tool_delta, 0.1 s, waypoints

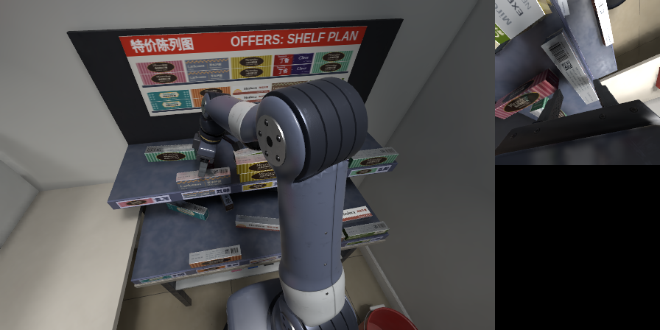R -144 477 461, -31 95 -2, -2 -2 -100, 61. Base. Head -10 46. Camera 840, 0 72 70, 100 0 0

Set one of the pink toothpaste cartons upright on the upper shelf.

R495493484505503520502 B500500500 E502500
